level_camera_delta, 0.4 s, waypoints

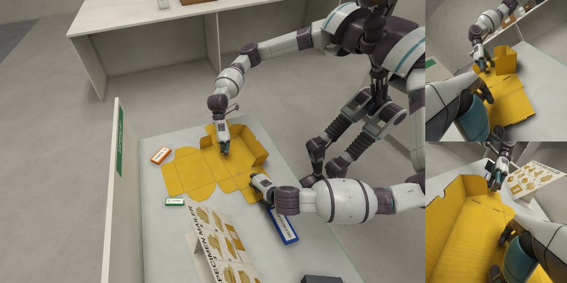R -6 902 830, 0 100 -2, 3 -2 -100, 30, tips 24 23 133, 25 92 135, 8 55 93. L 133 892 548, -11 98 19, 48 22 -85, 32, tips 24 -21 135, 24 -93 135, 8 -54 93. Base. Camera 904, -6 71 70, 100 8 0

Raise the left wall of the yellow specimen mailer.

R500521501503500500513t501496501i497517506m500500500 L495483508508500504496t502496497i500500500m500500500 B500500500
